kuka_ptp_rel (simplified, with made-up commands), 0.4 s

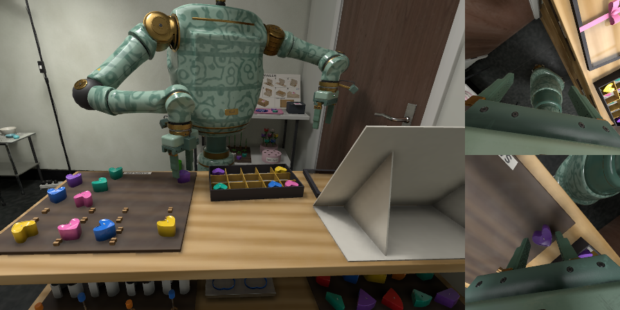R joints 22 52 -45 122 87 -114 58, 325 -262 46, 0 0 -100, -52 85 0, 51. L joints 58 66 -68 126 108 -109 113, 353 286 149, 0 -1 -100, 35 -94 1, 110. Torso joints 418. Base. Camera 985 -452 366, -82 45 -37, 47 88 2

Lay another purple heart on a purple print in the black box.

R: PTP_REL {A1 -0.26, A2 0.01, A3 -0.03, A4 -0.05, A5 -0.35, A6 0.30, A7 -0.22}
R: GRIP(36.2)
